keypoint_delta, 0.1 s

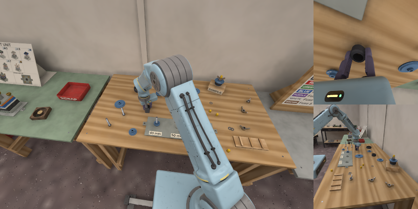R -73 630 518, -1 100 -1, -90 -1 -44, 32. Base. Camera 653, 0 76 66, 100 0 0

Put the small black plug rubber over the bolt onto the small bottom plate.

R509475482492499496508500503 B500500500
